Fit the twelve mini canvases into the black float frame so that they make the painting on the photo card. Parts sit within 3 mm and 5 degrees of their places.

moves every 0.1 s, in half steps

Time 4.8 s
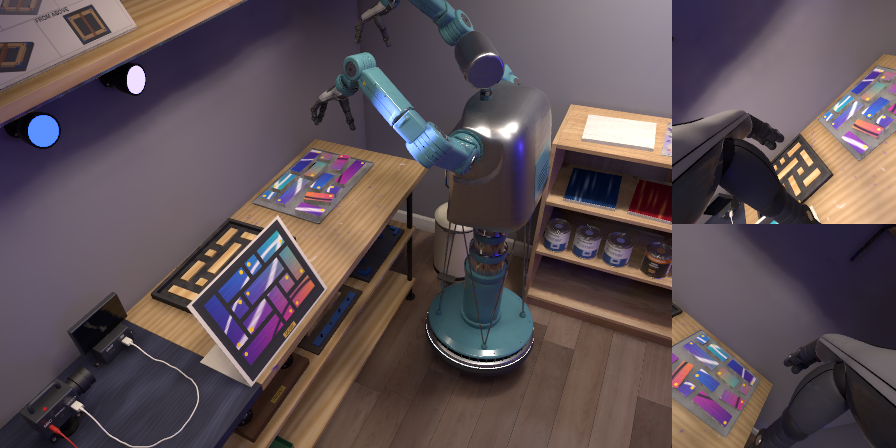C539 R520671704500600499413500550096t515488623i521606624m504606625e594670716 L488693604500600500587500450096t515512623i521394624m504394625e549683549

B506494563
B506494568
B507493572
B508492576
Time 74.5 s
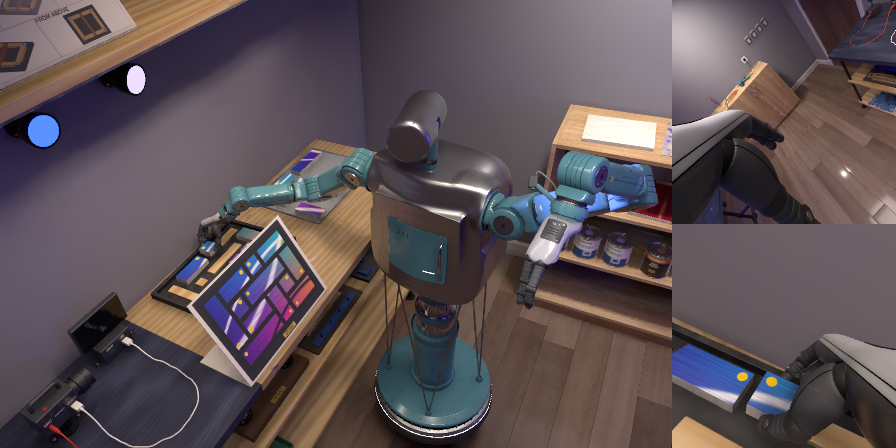C539 R363808612479589460411500547029t515517624i515576625m506545563e465775641 L585693434500600500561500579096t515512623i521394624m504394625e649683488

R500508500501498502500
R499510498503498501500
R499512498
R498510501
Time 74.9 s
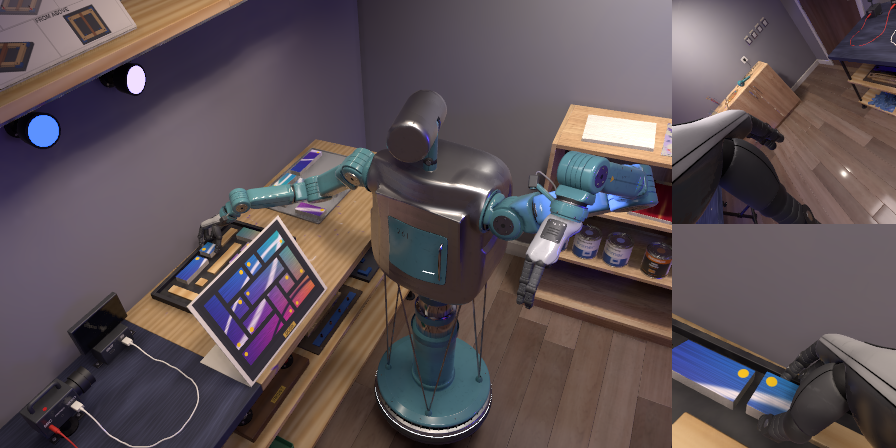C539 R363810612479590461411499546029t515517624i515576625m506545563e465776641 L585693434500600500561500579096t515512623i521394624m504394625e649683488

R500512500
R500512500
R500512500
R500508500
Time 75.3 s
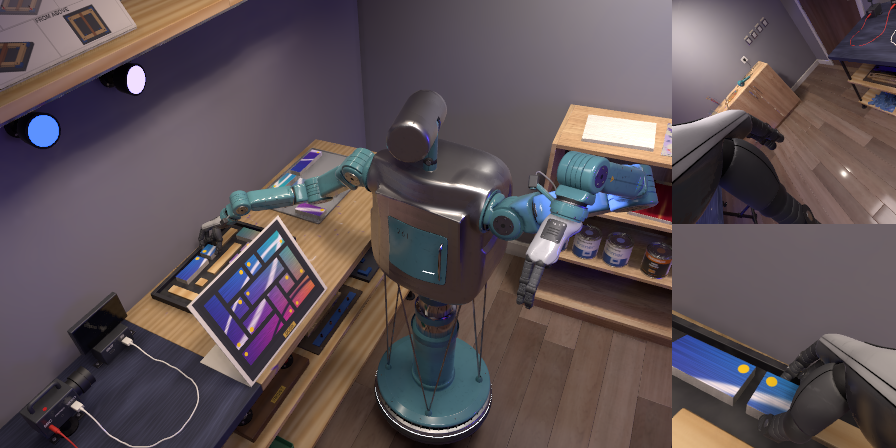C539 R363813612479590461411499546029t515517624i515576625m506545563e465776640 L585693434500600500561500579096t515512623i521394624m504394625e649683488

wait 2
Rt500510499i501490499
Rt500502500i500498500
Rt500499500i500501500
Rt500498500i500501500
Rt500498500i500502500
hold
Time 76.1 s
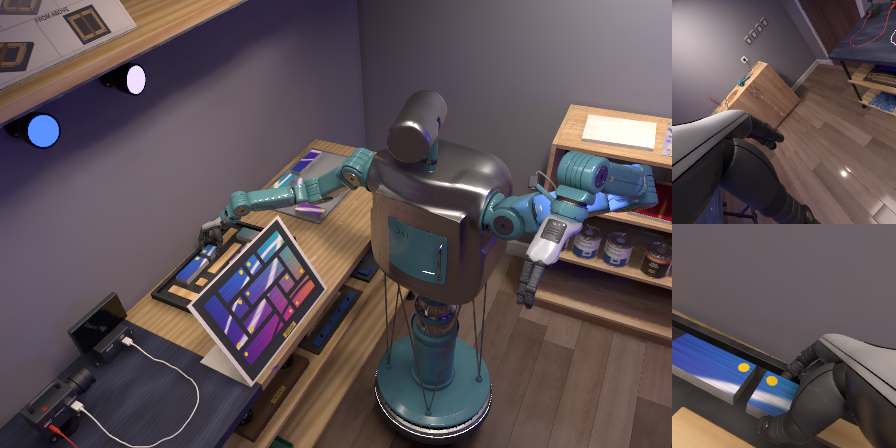C539 R363813612479590461411499546032t515514624i515579626m506545563e465777640 L585693434500600500561500579096t515512623i521394624m504394625e649683488

R500492500
R500476500
R507460506502496499500m500500501
R526456522505488496500m500499505
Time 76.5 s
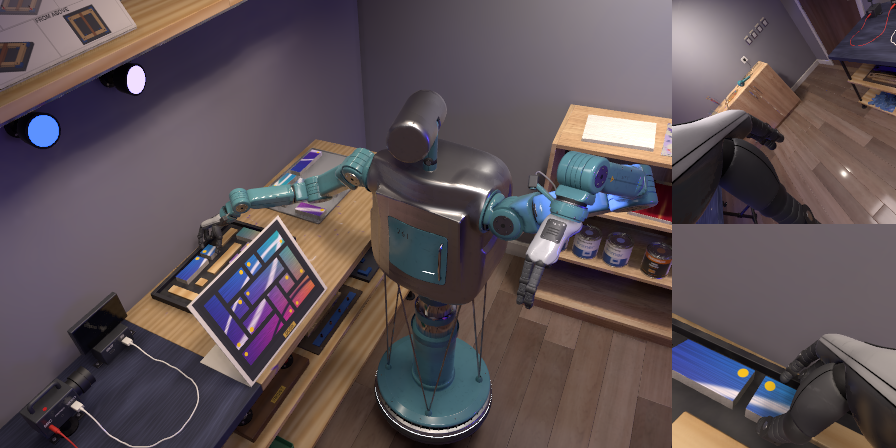C539 R363809612480590461411499545033t515514624i515579626m506545563e465775642 L585693434500600500561500579096t515512623i521394624m504394625e649683488

R550462538507480495500t500496500i500504500m500499506
R574474554511472496500m500500506
R589486566515464494500m500500506
R599494574519458494500m500500505
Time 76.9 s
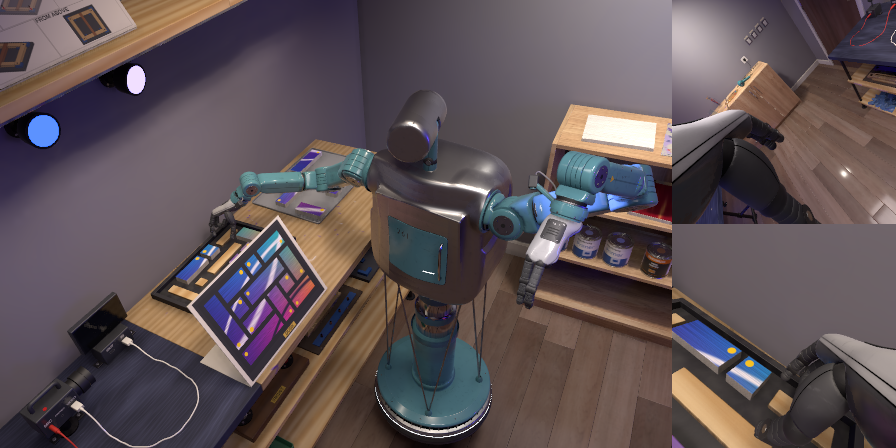C539 R378803623490593465404499527038t515511624i515583626m506544570e476772652 L585693434500600500561500579096t515512623i521394624m504394625e649683488

R607498578520456496500i500501500m500500504
R609500579518456497500m500500502
R609500579518456497500
R610500581519456499500
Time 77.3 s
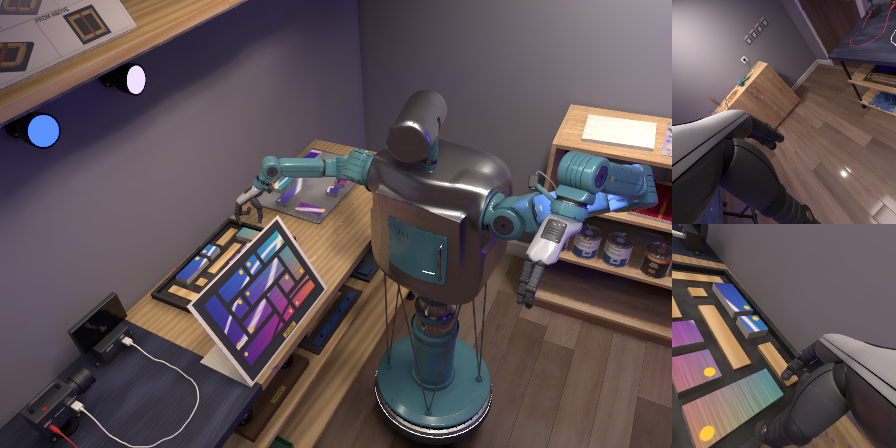C539 R401803640500598478400499496039t515510624i515584626m506544574e495768661 L585693434500600500561500579096t515512623i521394624m504394625e649683488

R610500581520456501500e589488512
R612500580520456503500e588498499
R611500578519456505500e578512486
R611502578517456506500e576506485
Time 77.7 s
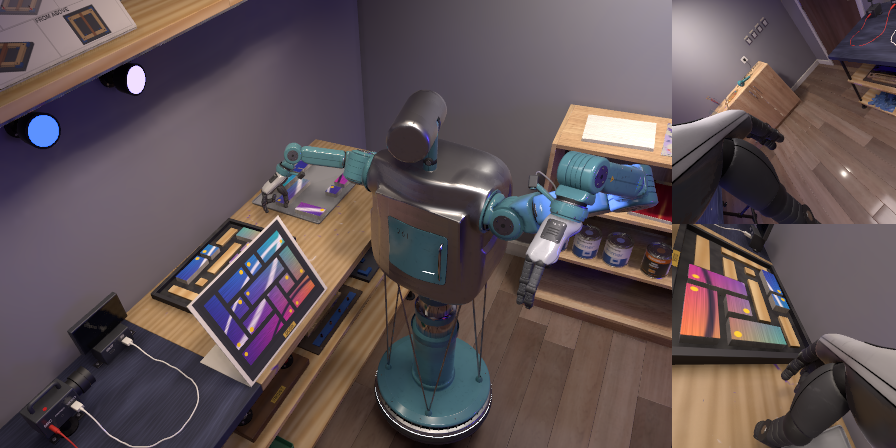C539 R424802657502600493406499465039t515510624i515584626m506544574e514767662 L585693434500600500561500579096t515512623i521394624m504394625e649683488

R613504577517456506500e572496486
R614502579518456508500e561504480
R615502581517456510500e552504479
R615504581515456511500e542504481
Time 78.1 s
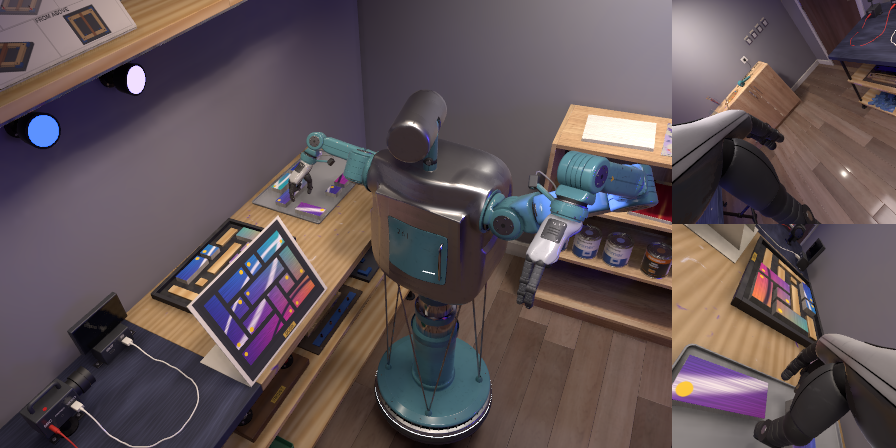C539 R447802674495600506422500437039t515510624i515584626m506544574e528768658 L585693434500600500561500579096t515512623i521394624m504394625e649683488

R611506578513456512500e534496488
R601510569511460511500e528488495
R587514560508468510500e522484500
R569520548507474508500
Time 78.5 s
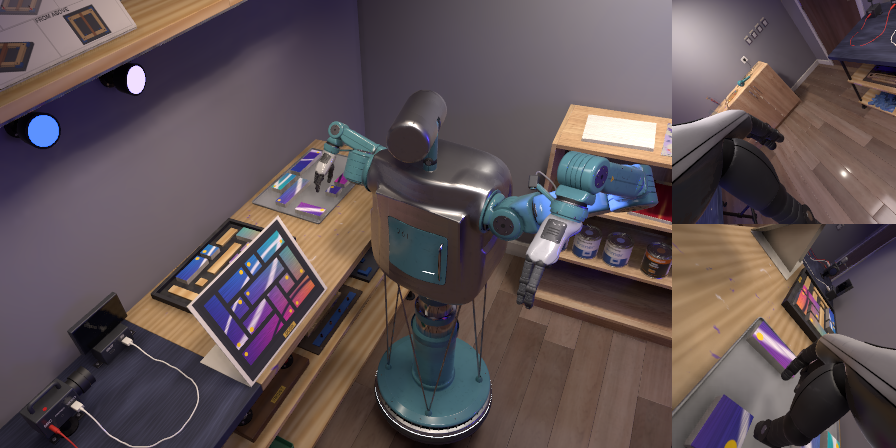C539 R467803689483598511443500418039t515510624i515584626m506544574e534766656 L585693434500600500561500579096t515512623i521394624m504394625e649683488

R550524534504482505500
R530524520503490501500
R512520508503496501500
R503512503
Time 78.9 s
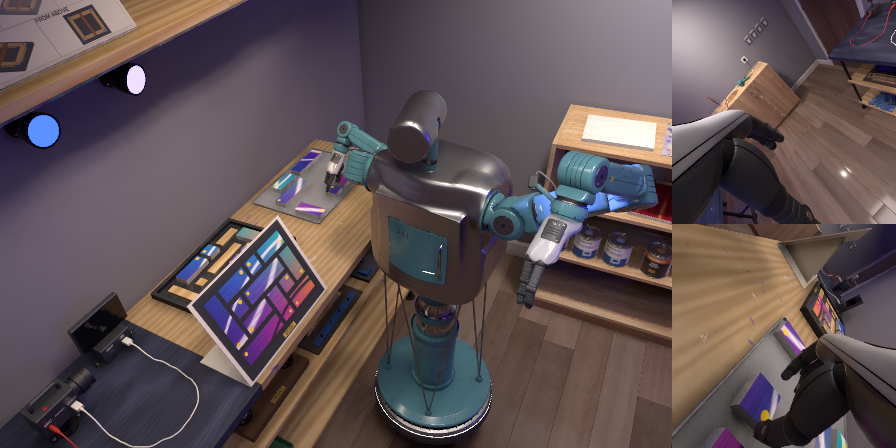C539 R474808694479597512451500413039t515510624i515584626m506544574e535765656 L585693434500600500561500579096t515512623i521394624m504394625e649683488

hold
R500500500499500498500
hold
hold
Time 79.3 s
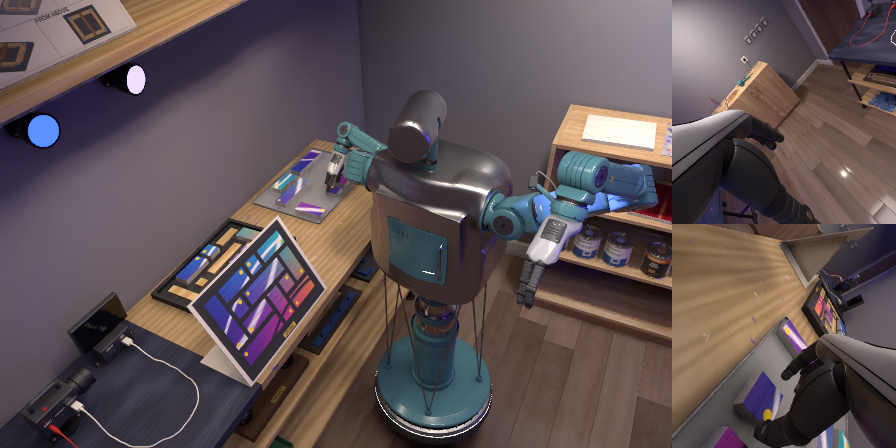C539 R474808695479597512451500413039t515510624i515584626m506544574e534765656 L585693434500600500561500579096t515512623i521394624m504394625e649683488

R499508498
R499516498
R499522498
R499522498t500502500i500499500
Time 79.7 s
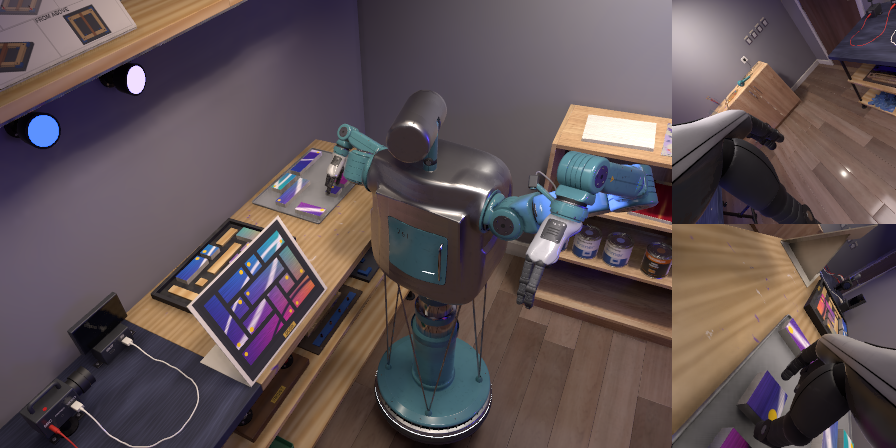C539 R474811694479597512451500413039t515510624i515584626m506544574e534766656 L585693434500600500561500579096t515512623i521394624m504394625e649683488

R500518500t500507500i500494500
R500512500t500506500i500493500
R498506501i500496500
Rt500499500
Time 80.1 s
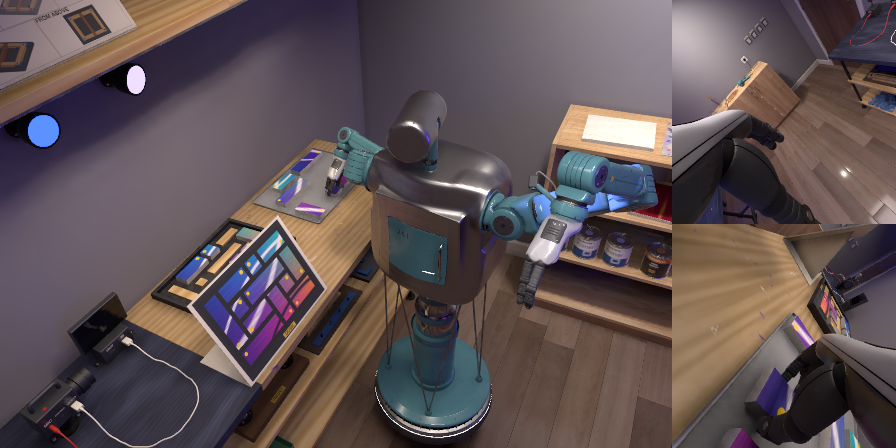C539 R474814694479597512451500413031t515515624i515578626m506544574e534767655 L585693434500600500561500579096t515512623i521394624m504394625e649683488

R500502500t500502500i500496499
R500500500t500508499i501490498m500500498
R500486500t501515498i502484497m500500497
R500466500t501516498m500500497
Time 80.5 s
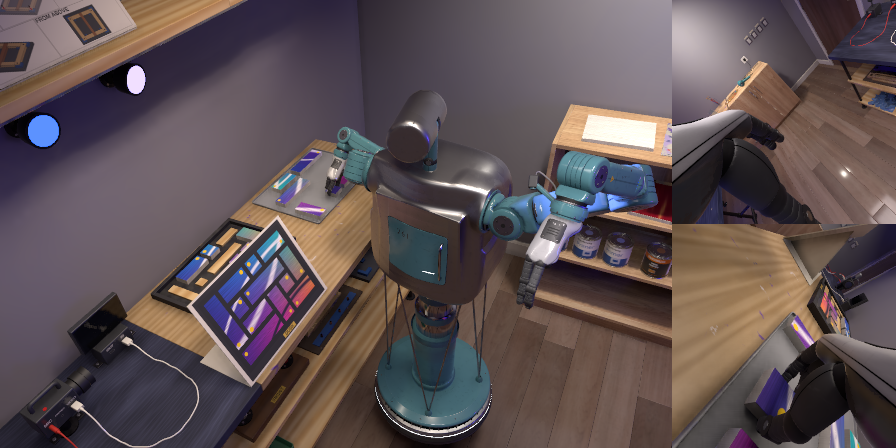C539 R474813694479597512451500413029t515515624i515576625m506544572e534767656 L585693434500600500561500579096t515512623i521394624m504394625e649683488

R495446493t501517498i501485498m500500497
R484434483m500500497
R459444458i501484497m500500497
R434462432m500500497
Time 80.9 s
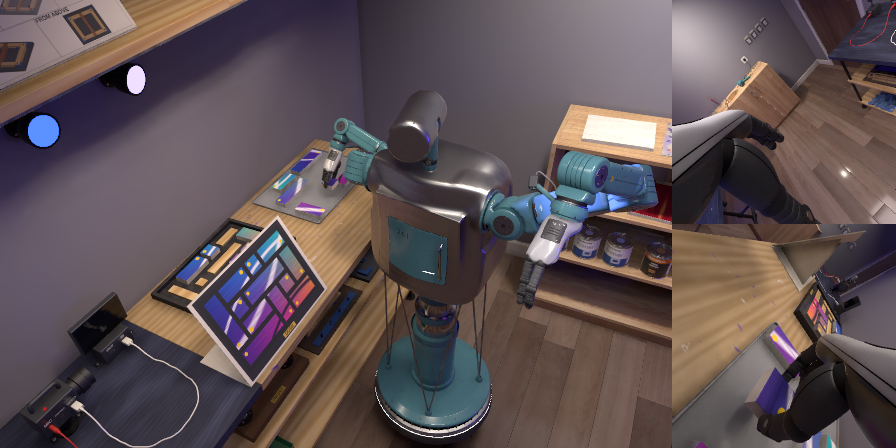C539 R470801690480597512451501413028t515516625i515576625m506544569e535764657 L585693434500600500561500579096t515512623i521394624m504394625e649683488

R415482411
R407492402m500500497
R405498398e459534495
R402500397499498503500m500500497e447534498
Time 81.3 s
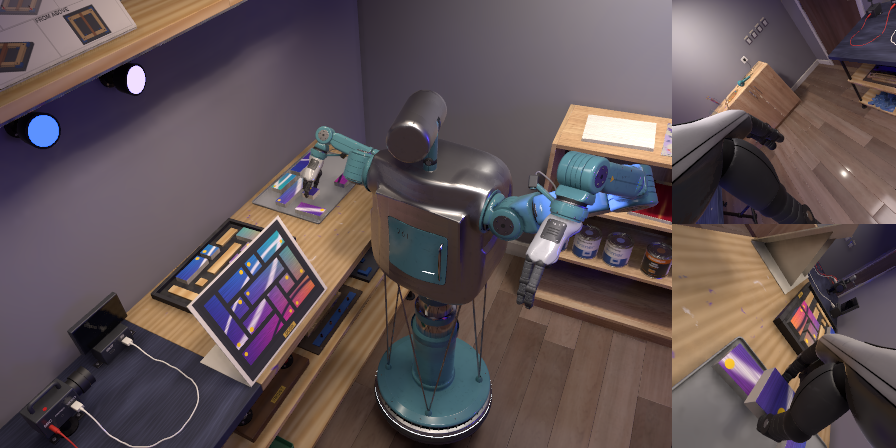C539 R454799673480597512451501413028t515516625i515576625m506544566e530769656 L585693434500600500561500579096t515512623i521394624m504394625e649683488

R402500397e440530501
R402500397
R404500396498498501500m500501499
R404500396
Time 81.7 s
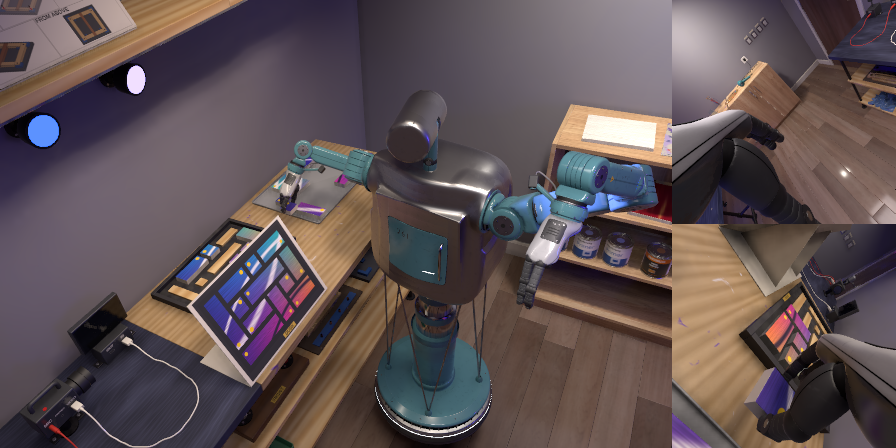C539 R431799648479597512452500412028t515516625i515576625m506544563e515774656 L585693434500600500561500579096t515512623i521394624m504394625e649683488

R403500399
R403500399
R403498399
R403500399501498502500
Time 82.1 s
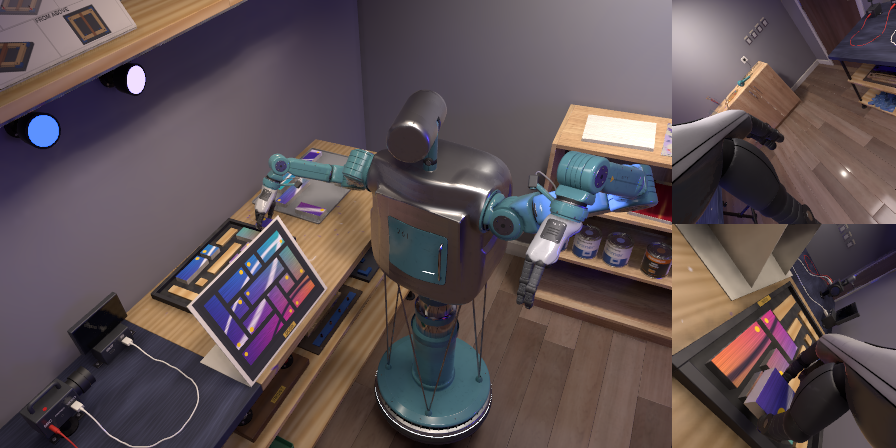C539 R411799626480597511452500412029t515516625i515576625m506545563e495776656 L585693434500600500561500579096t515512623i521394624m504394625e649683488

R405500398
R405500398e391490464
R403500399
R402502397
